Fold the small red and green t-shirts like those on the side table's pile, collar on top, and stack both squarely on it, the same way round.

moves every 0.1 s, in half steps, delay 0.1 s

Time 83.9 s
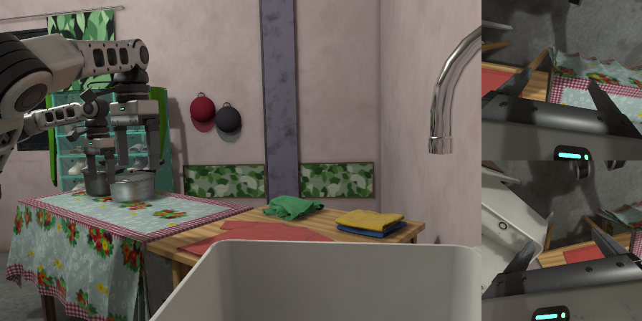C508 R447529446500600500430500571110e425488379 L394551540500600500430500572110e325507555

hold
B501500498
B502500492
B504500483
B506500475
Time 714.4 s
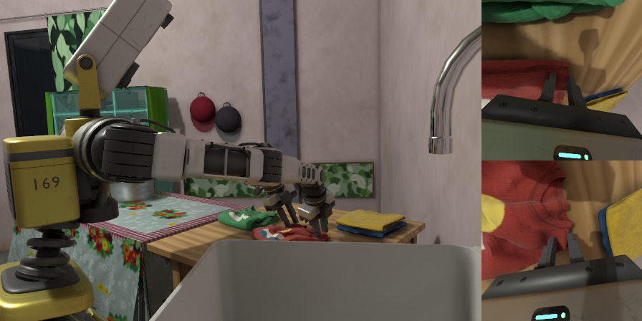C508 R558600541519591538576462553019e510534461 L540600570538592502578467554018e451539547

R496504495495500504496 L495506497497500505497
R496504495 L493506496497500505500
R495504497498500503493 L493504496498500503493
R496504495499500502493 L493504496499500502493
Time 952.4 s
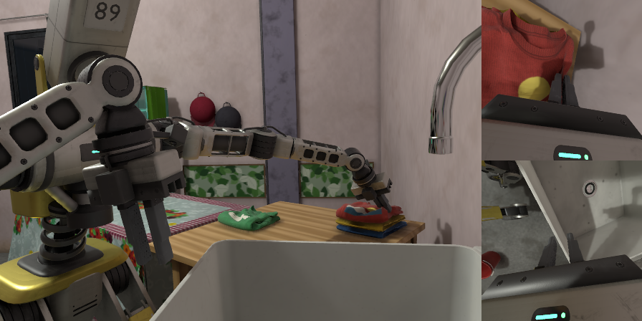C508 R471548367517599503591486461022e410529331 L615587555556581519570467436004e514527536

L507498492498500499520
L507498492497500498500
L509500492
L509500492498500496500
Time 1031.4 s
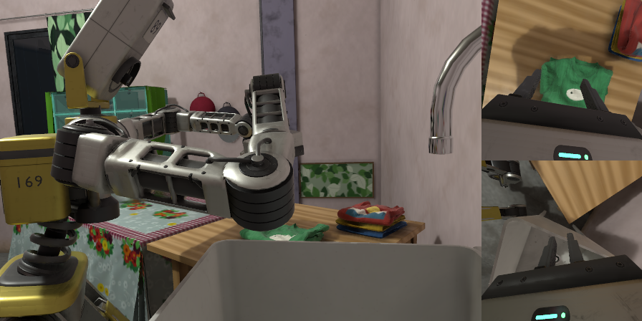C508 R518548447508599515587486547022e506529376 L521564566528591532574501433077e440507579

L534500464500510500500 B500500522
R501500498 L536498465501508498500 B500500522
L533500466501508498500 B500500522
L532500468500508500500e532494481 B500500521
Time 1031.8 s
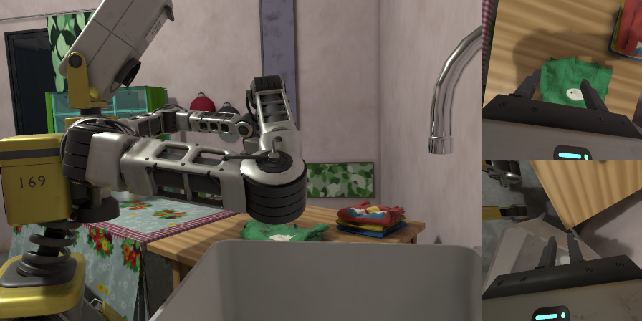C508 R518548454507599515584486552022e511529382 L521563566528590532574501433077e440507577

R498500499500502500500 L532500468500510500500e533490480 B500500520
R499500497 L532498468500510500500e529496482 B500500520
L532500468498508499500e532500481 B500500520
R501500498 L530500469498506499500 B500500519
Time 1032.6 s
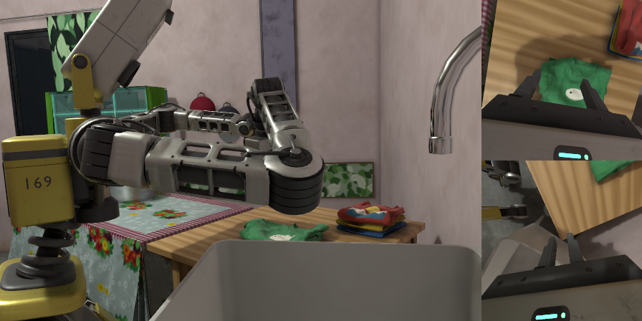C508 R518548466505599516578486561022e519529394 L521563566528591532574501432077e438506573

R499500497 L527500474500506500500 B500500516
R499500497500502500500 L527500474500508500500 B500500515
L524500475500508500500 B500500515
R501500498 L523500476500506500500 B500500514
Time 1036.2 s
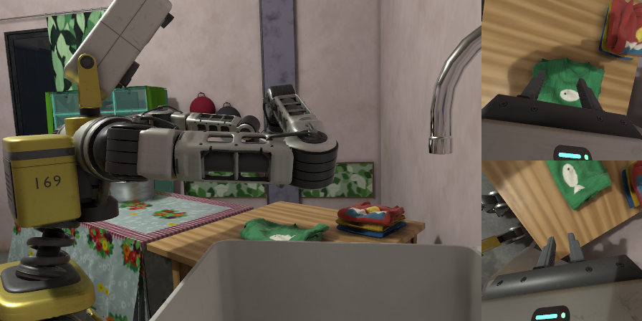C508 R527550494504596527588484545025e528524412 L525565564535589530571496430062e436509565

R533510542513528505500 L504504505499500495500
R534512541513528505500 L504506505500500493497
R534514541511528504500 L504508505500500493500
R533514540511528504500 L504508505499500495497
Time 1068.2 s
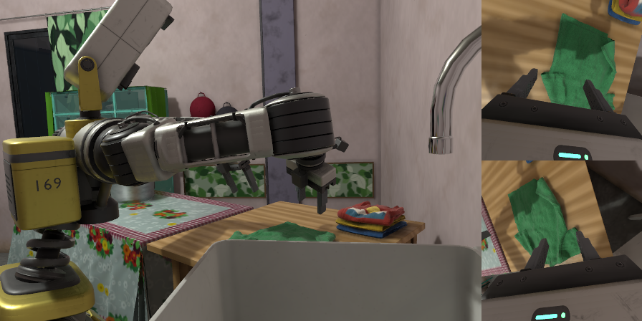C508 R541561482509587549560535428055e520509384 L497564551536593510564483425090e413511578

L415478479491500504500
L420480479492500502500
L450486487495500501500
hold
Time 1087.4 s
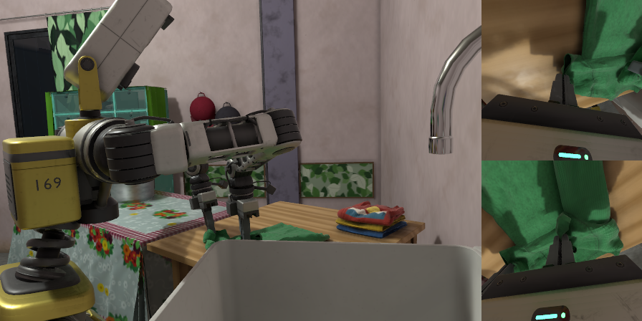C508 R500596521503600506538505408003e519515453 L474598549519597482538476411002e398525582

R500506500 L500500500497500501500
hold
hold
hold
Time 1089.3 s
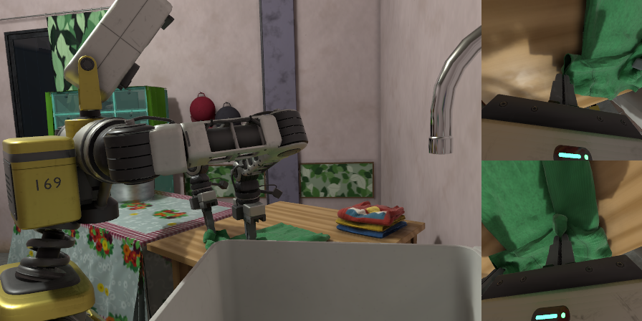C508 R504597516502600507542505409003e522515448 L474598549518596481538475411002e398526582

hold
hold
hold
hold
R505482496500496500500
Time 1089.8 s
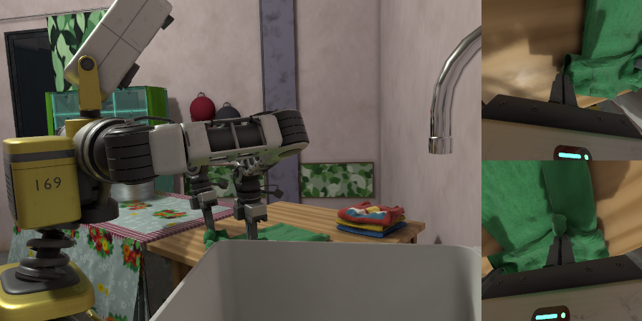C508 R504597515502600506542505409003e522515447 L474598549518596481538475411002e398526582

R509464489500492500500
R512460484500490500500
R513464482500490500500
R516468479500490500500
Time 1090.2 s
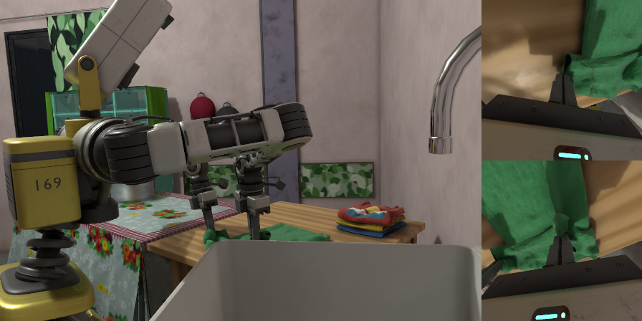C508 R506591513502600507547505412003e523512444 L474598549518596481538475411002e398525582

R519472479500490500500
R520476477500488500500
R523480472497484501500
R525480468497482501500
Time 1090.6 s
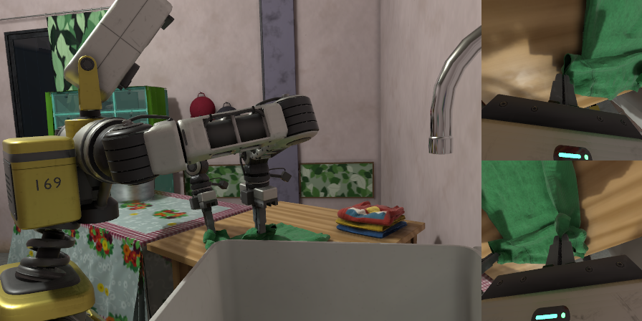C508 R511585508502600507555505417003e525509437 L474598549518596481538475411002e397526582

R528482468500482500500
R528488468500482500500
R525492468500484500500
R524496470500486500500
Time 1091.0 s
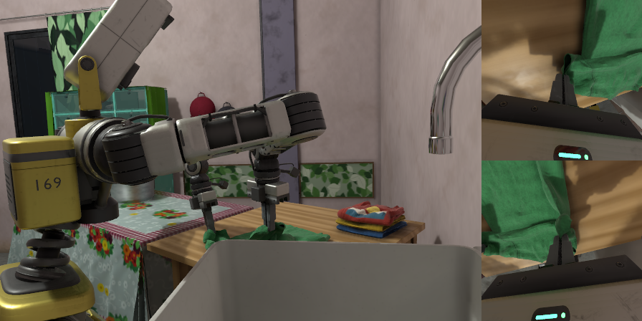C508 R516581500501600507566505425003e527507429 L474598549518596481538475411002e397526582

R523500472500488500500
R522504474500490500500
R521504475500492500500e502498473
R516504479500492500500e500496479
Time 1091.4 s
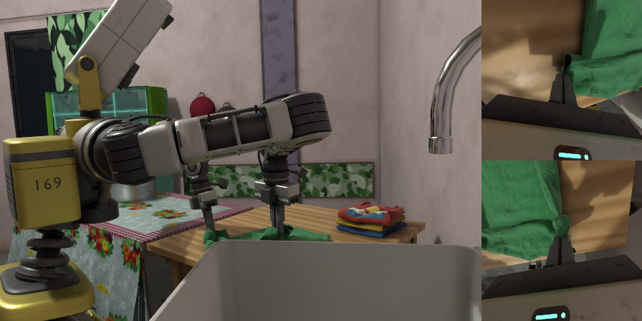C508 R521581494500600507572505431003e527508422 L474598549518596481538475411002e397526582

R510502487500492500500
R502502497498500499500
R496500507500508500500
R488500516500510500500
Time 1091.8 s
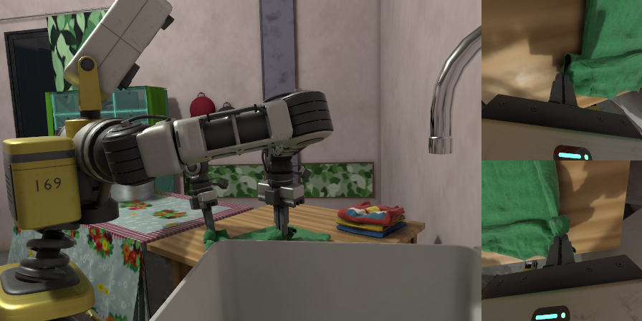C508 R523582492500600507573504432003e527507419 L474598549518596481538475411002e397526582

R483500522500510500500
R479500525500510500500
R478500526500512500500
R477500528500512500500
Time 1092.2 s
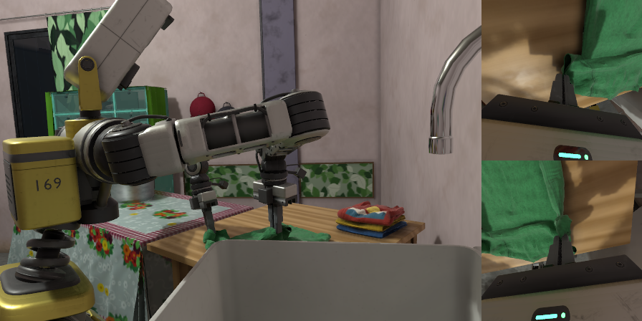C508 R519582497500600507567505426003e527507424 L474598549518596481538475411002e397526582

R477500528500512500500
R477504528500512500500
R477510528502514501500
R477516528503516499500
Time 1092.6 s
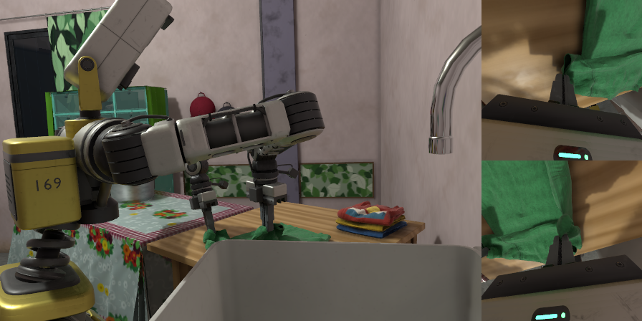C508 R513583504501600507559505419003e526508432 L474598549518596481538475411002e397526582

R475522527500516500500
R478526526500516500500
R483526522500516500500
R486522517500512500500
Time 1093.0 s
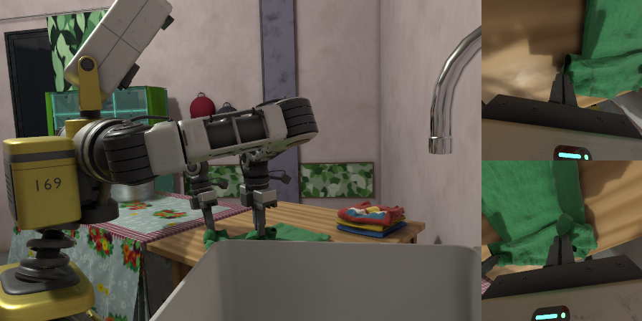C508 R509587509502600507550505414003e525510438 L474598549518596481538475411002e397526582

R488520514500508500500
R490520513500508500500
R491520511500508500500
R492520509500506500500
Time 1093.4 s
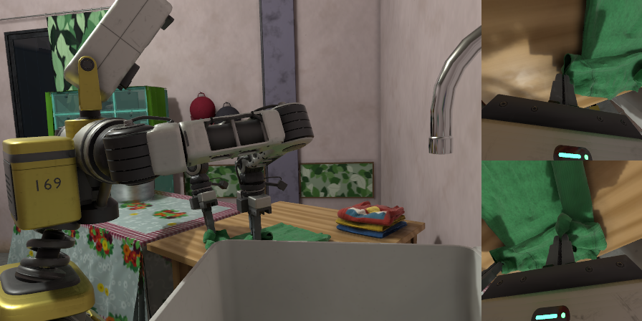C508 R507592512502600506544504410003e523512443 L474598549518596481538475411002e397526582

R493520508501506498500
R496520507500508500500
R497518505502506501500
R499512502502504501500
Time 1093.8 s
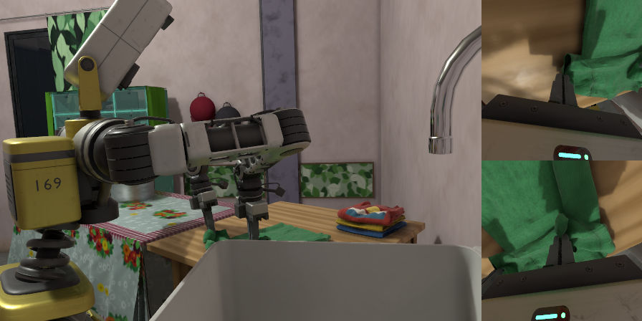C508 R506596514503600506539504408003e522515446 L474598549518596481538475411002e397526582

hold
hold
hold
R500500500498500499510
R500500500498500499507
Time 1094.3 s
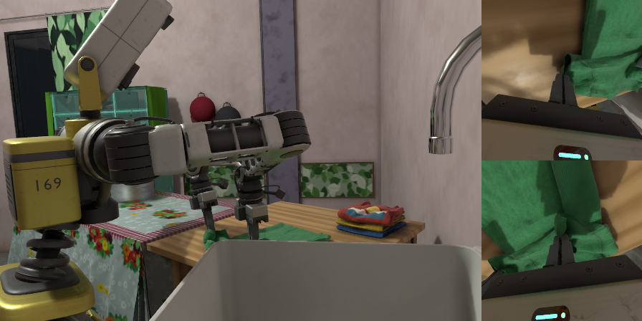C508 R505597514503600507539505408003e523516446 L474598549518596481538475411002e397526582

R499500502500500500500
hold
R500500500500500500497
hold
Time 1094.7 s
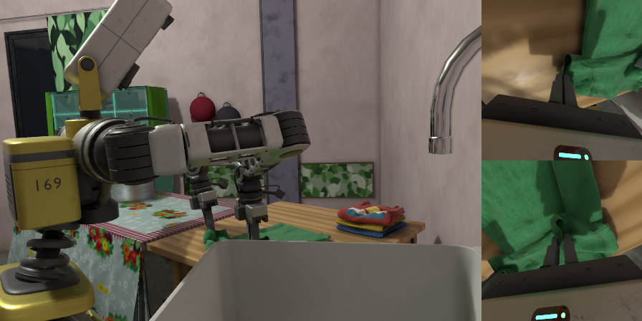C508 R505597514503600506539505408005e522516446 L474598549518596481538475411002e397526582

R500500500500500500505
hold
hold
hold
R500500500500500500510
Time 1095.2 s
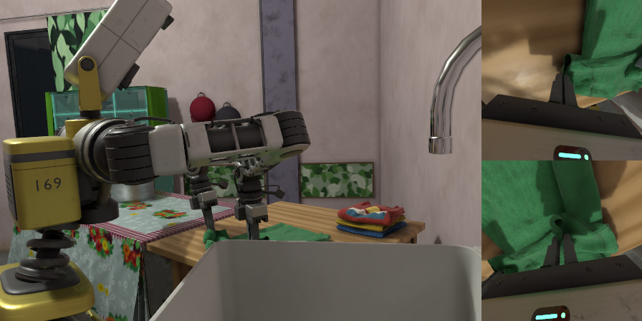C508 R505597514503600506539505408009e522516446 L474598549518596481538475411002e397526582

hold
hold
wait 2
Re498492503
hold
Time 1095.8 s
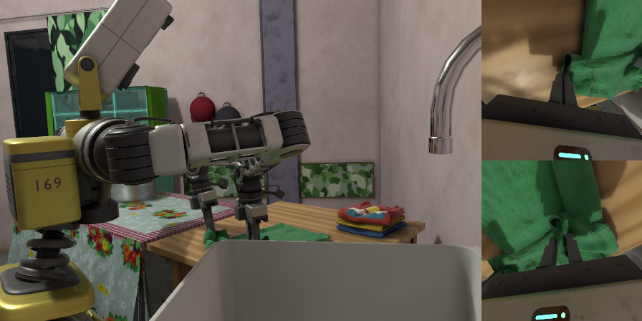C508 R505597514503600506539505408019e522516446 L474598549518596481538475411002e397526582

R500500500
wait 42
R499500502
R495500504
R494498506
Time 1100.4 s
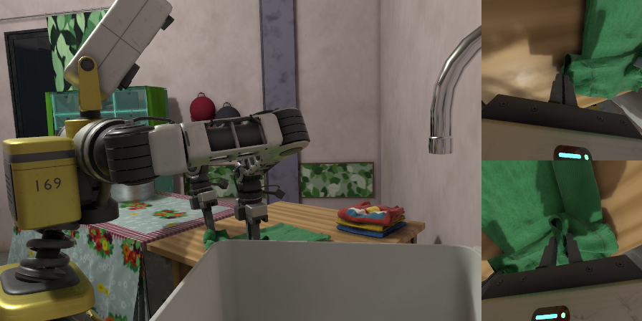C508 R505597514503600506539505408019e522515447 L474598549518596481538475411002e397526582

R494496506
R497490505
R497482505
R498472503
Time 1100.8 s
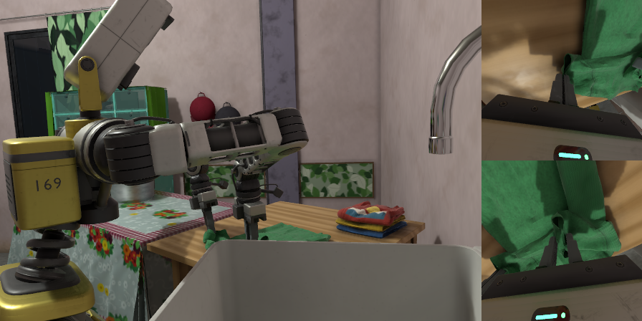C508 R504596515503600506539504408019e522514448 L474598549518596481538475411002e397526582

R499462502
R502456501500500500503
R501458503
R503464502503498499500
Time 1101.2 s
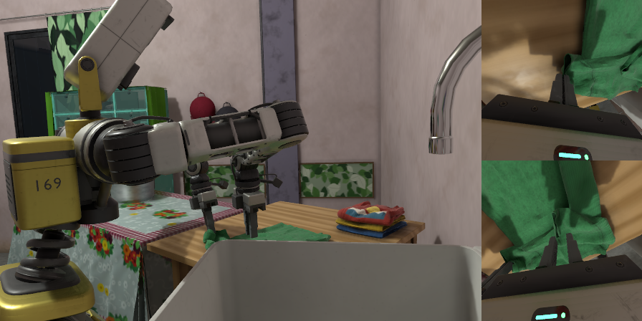C508 R504589516503600506539505408022e522510447 L474598549518596481538475411002e397526582

R507470500505494496500
R514472496506492494503
R521474496508490493500
R529476494508490493500
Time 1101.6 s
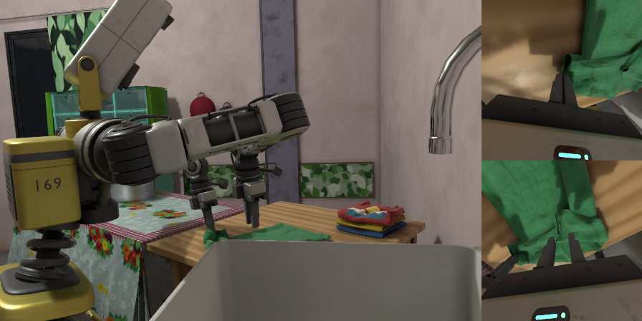C508 R506581516505599509542506409025e522506444 L474598549518596481538475411002e397526582

R537476489508490493500
R545476487508492493500
R553476484508492493500
R558478483508490493504
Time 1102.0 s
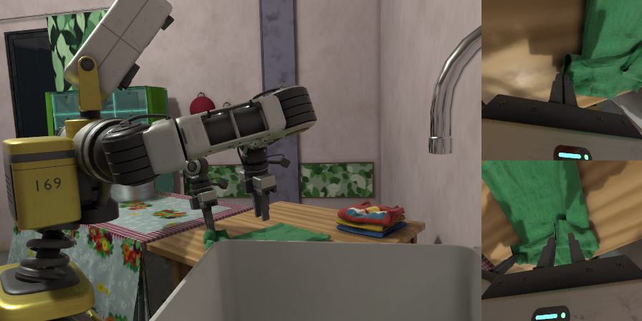C508 R513576514509598516549510413025e524504437 L474598549518596481538475411002e397526582

R562480480507490492500
R570480478507492492500
R576482477508492493500
R582484474508490493500
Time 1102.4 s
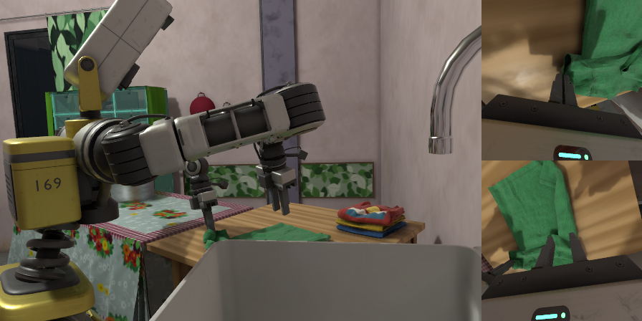C508 R527572509513596523555512417029e526504427 L474598549518596481538475411002e397526582

R585486473507490495500e504504454
R590488471507492495504
R594488469507492492500
R575492474506492494500
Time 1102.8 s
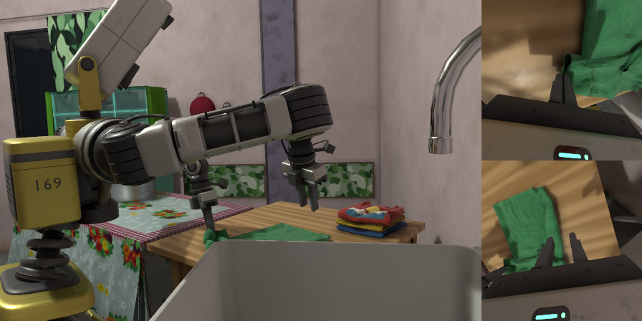C508 R546568503515594530561514422033e527505417 L474598549518596481538475411002e397526582

R537496489
R507500500501500498500
R499500502
hold
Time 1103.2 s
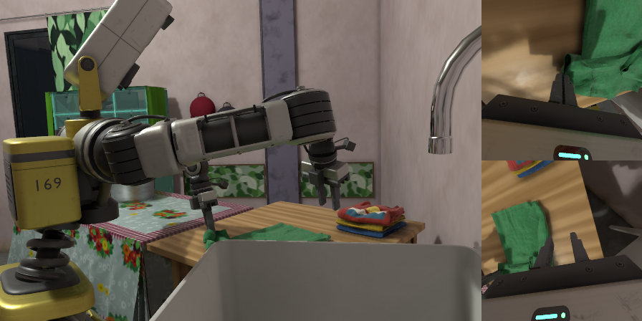C508 R556567500517593533564515425033e527507413 L474598549518596481538475411002e397526582

hold
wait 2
L501492498500498500500
L501486498500496500500
L504480498502494501500
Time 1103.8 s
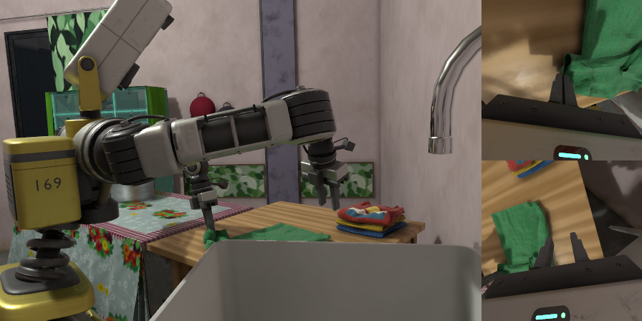C508 R556567500517593533564514425033e527507413 L474597549518596481539475411002e398525582

L504478498502492501500
L506476494502492501500
L508476491501492503500
L511474488501492503500
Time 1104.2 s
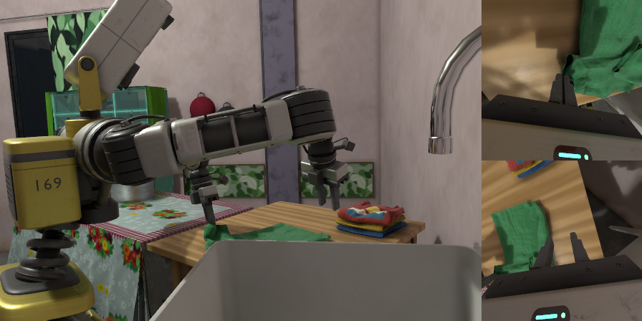C508 R555567500517593533564514425033e527507413 L475592548519597483544477413002e398524582

L513472485502490501500
L516472479503490502500
L523474476502490504500
R500500500 L525476473501488503500
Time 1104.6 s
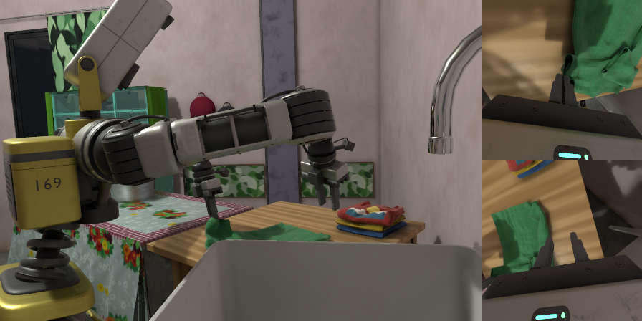C508 R555567500517593533564514425033e527507413 L477587545518597486550479416002e402521581

L529476470502488501500
L531478467502488501500e547480486
L534482464502488504500e550482485
L536488461502488504500e555490481
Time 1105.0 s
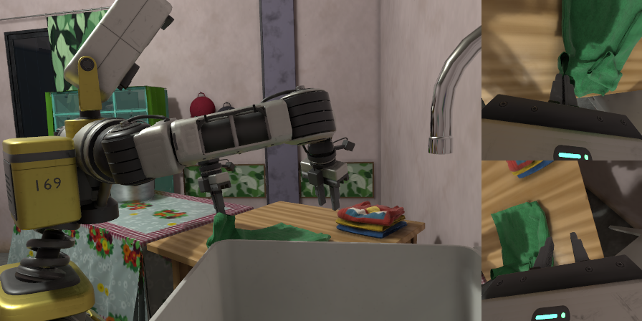C508 R555567500517593533564514425033e527507413 L483581538518598489557481420002e411518579

L537492459503486502500
L537496459502486501500
L537500459502488501500
L536506461502488501500
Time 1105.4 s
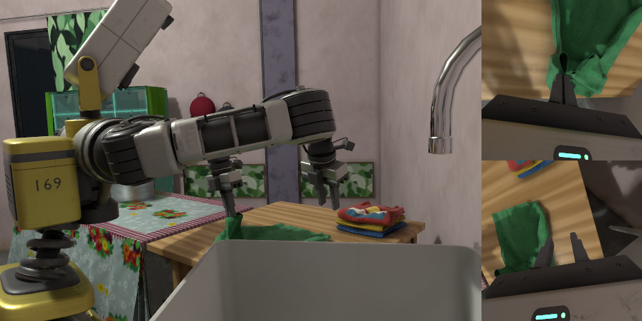C508 R555567500517593533564514425033e527507413 L491580529516598493565484426002e423517574

L534510462503488502500
L532516465502488504500
L530518469501488503500
L525520473502488501500
